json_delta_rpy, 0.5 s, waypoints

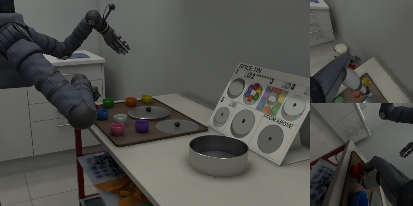R 378 53 39, 43 18 -89, 8 97 24, 0, tips 15 37 124, 17 51 125, 6 43 69, -10 40 62, -21 40 56. L 589 218 289, 63 -43 -65, -31 -90 29, 96, tips 15 12 123, 21 -106 124, 4 -106 125, -13 -107 122, -28 -104 102. Base. Camera 92 -1460 501, 35 90 -28, 93 -36 0

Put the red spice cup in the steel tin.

{"right": {"position": {"x": -0.8, "y": -0.6, "z": 46.7}, "thumb": {"thumb_x": 1.0, "thumb_y": 6.0, "thumb_z": -1.9}, "index": {"index_x": 0.9, "index_y": -5.1, "index_z": -1.9}, "middle": {"middle_x": 0.0, "middle_y": 1.0, "middle_z": -2.8}, "ring": {"ring_x": 0.0, "ring_y": 1.0, "ring_z": -2.6}, "little": {"little_x": -0.1, "little_y": 1.2, "little_z": -2.6}}, "left": {"position": {"x": -0.1, "y": -0.2, "z": 0.0}}, "base": {"forward": 0.2, "left": 0.0, "turn_left": 0.0}}
